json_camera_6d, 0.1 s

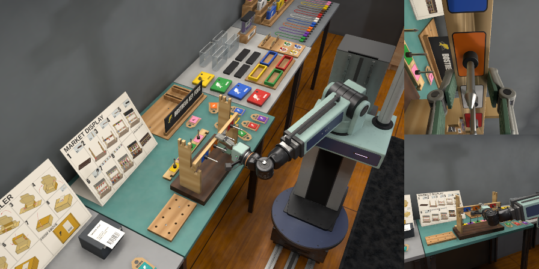R 70 28 1645, -75 -46 47, 1 -73 -69, 39. Base. Camera 2148, 0 -73 -68
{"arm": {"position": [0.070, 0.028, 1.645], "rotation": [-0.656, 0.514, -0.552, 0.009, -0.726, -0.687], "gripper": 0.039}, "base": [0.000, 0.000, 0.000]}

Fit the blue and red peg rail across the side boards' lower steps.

{"arm": {"position": [0.069, 0.031, 1.654], "rotation": [-0.657, 0.514, -0.552, 0.006, -0.728, -0.685], "gripper": 0.028}, "base": [0.000, 0.000, 0.000]}
